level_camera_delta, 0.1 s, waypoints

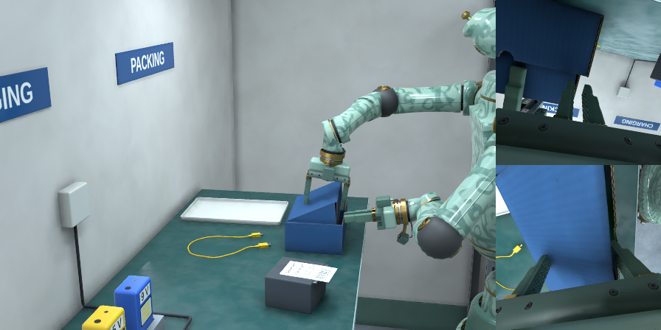R 207 557 1637, -14 99 2, 97 14 -20, 91. L 260 564 1528, -96 17 21, -21 0 -98, 13. Base. Camera 670, 0 26 97, 100 2 0

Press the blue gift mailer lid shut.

R503504500498500492499 L500500500500499499500 B500500500
